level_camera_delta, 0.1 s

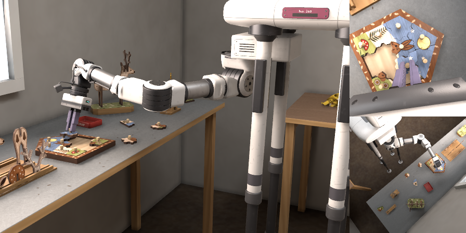R -377 466 1605, -20 94 -26, -79 0 61, 10. Base. Camera 1385, 0 25 97, 100 -1 0

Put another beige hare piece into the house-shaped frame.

R501504500500500500490 B500500500
